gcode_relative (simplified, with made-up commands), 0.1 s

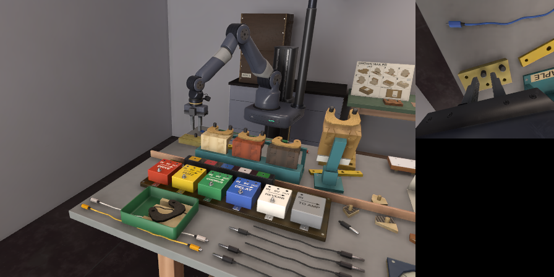R 563 -151 75, -1 1 -100, -16 99 1, 28. Base. Camera 1635 667 578, -76 -53 -38, -58 82 1

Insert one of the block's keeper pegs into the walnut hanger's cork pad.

G91 G1 X0.0 Y-0.4 Z-0.4
